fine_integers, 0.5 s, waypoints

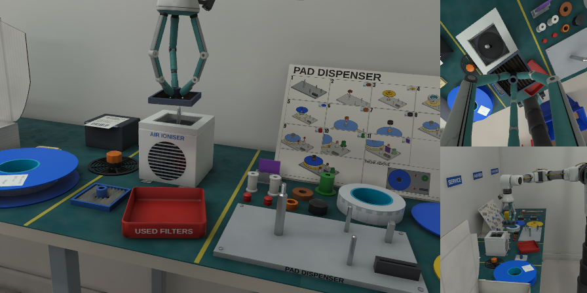R 552 -111 227, 1 0 -100, -87 -49 -1, 16, tips 0 -15 199, 12 7 199, -12 8 199. Base. Camera -165 -382 362, 92 22 -32, 25 -97 6
55167,-11070,22653,-27115,15776,-71,1595,0,-1489,19911,1164,726,19891,-1218,791,19937,0,0,0

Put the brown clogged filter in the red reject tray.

43664,-14352,17764,-28638,12979,37,137,0,-289,19511,-236,-174,19291,282,-209,19337,6,-44,-1
